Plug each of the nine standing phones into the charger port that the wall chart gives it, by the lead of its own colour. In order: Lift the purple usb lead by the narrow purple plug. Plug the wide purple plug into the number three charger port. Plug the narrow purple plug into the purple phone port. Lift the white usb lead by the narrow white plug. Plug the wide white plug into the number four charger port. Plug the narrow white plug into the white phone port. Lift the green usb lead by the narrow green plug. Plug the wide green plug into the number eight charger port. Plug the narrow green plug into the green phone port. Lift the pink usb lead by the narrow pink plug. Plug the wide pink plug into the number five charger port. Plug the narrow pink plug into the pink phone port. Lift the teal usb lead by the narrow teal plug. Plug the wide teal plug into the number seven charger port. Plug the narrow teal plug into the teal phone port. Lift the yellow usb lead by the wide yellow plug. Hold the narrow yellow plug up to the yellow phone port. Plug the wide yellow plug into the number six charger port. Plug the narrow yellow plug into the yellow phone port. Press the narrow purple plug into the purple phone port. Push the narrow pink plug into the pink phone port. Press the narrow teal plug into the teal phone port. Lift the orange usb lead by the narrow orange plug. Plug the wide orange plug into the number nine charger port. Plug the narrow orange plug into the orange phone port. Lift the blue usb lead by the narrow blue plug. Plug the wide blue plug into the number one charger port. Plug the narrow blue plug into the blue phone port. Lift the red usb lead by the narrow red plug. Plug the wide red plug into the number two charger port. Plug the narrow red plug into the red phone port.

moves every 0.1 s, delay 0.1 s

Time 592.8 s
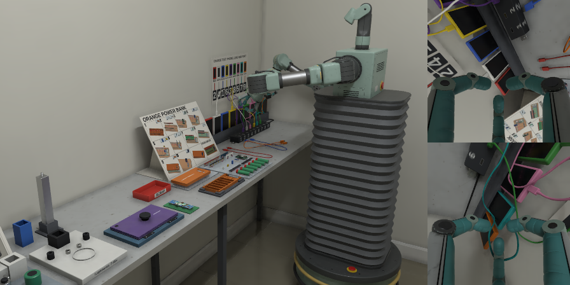C517 R582619908466591522424459551028t500478633i519511633m481511633e658593864 L537614793441571539559571461027t500521633i519489632m481489633e547569704

R486507508
hold
hold
hold
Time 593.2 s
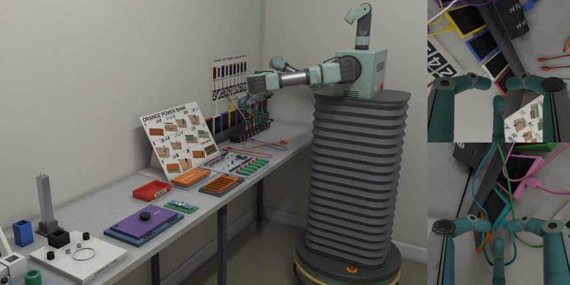C517 R577621911466591522424459550028t500478633i519511633m481511633e654591864 L537614793441571539559571461027t500521633i519489632m481489633e547569704

R501498499
hold
hold
R498500501i499499500m501500500
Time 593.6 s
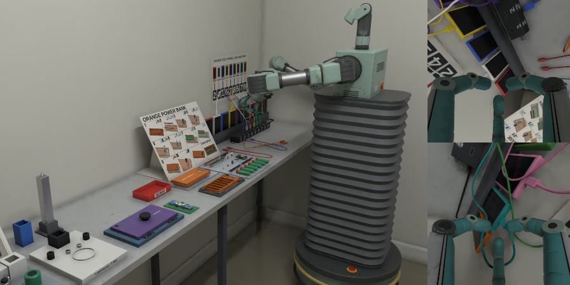C517 R577621912466591522424459550028t500478633i519511633m481511633e654591864 L537614793441571539559571461027t500521633i519489632m481489633e547569704

R494501503500500499500t500503499i496497498m504498498
R491501505t500502500i499499500m501499500
R490501505499500499500t500503499i496498498m504497498
R491501505t500501500i501500500m499500500
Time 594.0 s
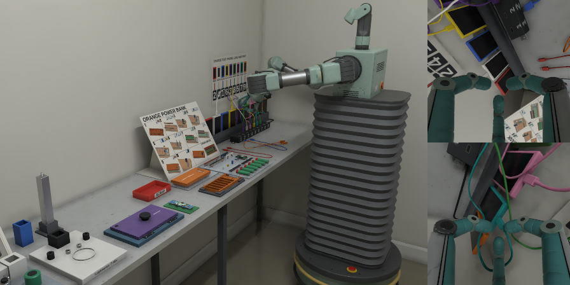C517 R574622913467592522423460551023t500480632i517510632m483510632e651587863 L537614793441571539559571461027t500521633i519489632m481489633e547569704

R492501504
R495500503m498501501
R498499500500500500500i501501501m499501501
Rt500499500
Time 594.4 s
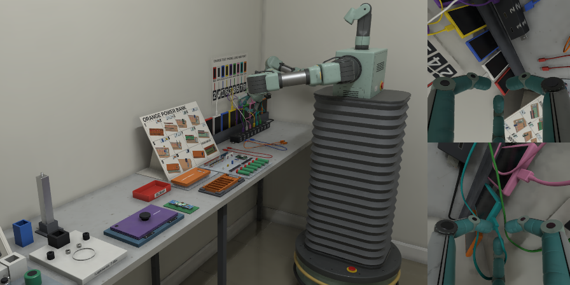C517 R571623915467592521423461551023t500481632i517510632m483510632e647584862 L537614793441571539559571461027t500521633i519489632m481489633e547569704

Rt500504500i497499500m503498500
Rt500505500i496498500m504498500
Ri496497500m504498500
Rt500504500i496498500m504498500
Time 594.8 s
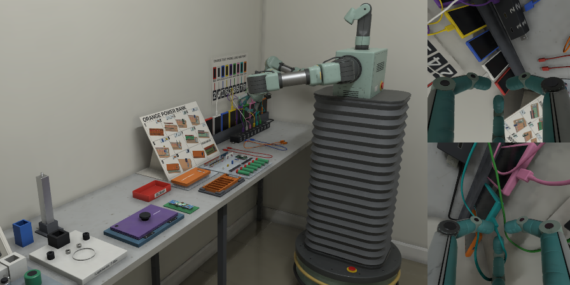C517 R571623915467592521423461551016t500485632i514508633m486508633e647583862 L537614793441571539559571461027t500521633i519489632m481489633e547569704

Rt500504500i496497500m504498500
Rt500504500i496498500m504498500
Rt500504500i496498500m504498500
Rt500499500i496498500m504497500
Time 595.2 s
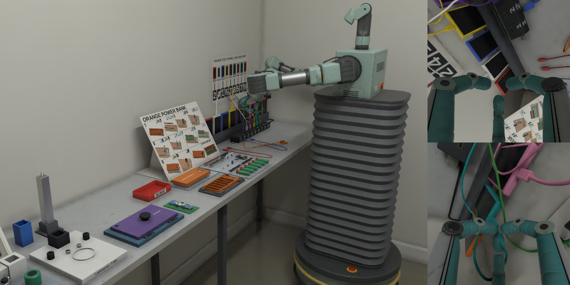C517 R571623915467592521423461551007t500489633i510506633m490506633e647584862 L537614793441571539559571461027t500521633i519489632m481489633e547569704

Rt500498500i496497500m504497500
Ri496497500m505497500
Ri495498500m505497500
Ri495498499m505497499
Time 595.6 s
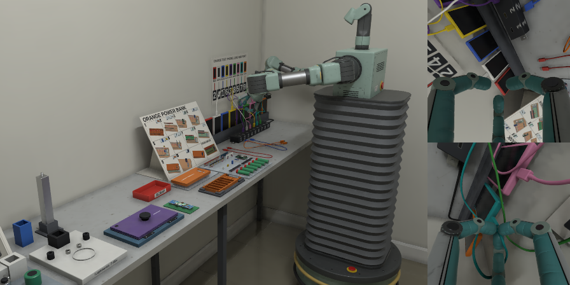C517 R571623915467592521423461551004t500487633i508503634m492504634e647583862 L537614793441571539559571461027t500521633i519489632m481489633e547569704

Rt500501499i497500498m503499498
Rt500504498i494498495m507497495
Rt500507496i490496492m510495492
Rt500505497i492497494m508496494
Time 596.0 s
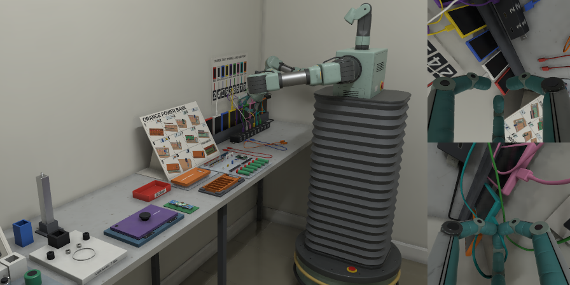C517 R571623915467592521423461551002t500488632i507502633m493503633e647583862 L537614793441571539559571461027t500521633i519489632m481489633e547569704

Rt500503499i493498496m506497496
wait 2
R501500499
R501501499
R502504499
